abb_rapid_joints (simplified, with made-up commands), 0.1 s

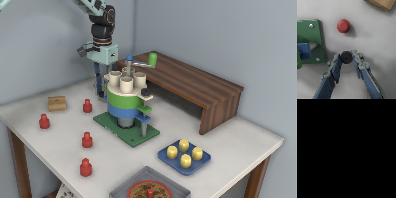R joints -15 53 4 74 -4 53 7, 608 186 59, 0 0 -100, -22 97 0, 28. Torso joints 328. Base. Camera -9 -680 607, 62 63 -48, 73 -68 6
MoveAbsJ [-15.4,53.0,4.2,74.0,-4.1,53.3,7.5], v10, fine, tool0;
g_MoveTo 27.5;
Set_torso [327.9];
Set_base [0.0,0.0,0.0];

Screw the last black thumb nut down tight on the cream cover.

MoveAbsJ [-11.3,50.5,10.7,73.9,-9.9,56.6,-16.6], v300, fine, tool0;
g_MoveTo 14.8;
Set_base [0.0,-0.2,0.0];
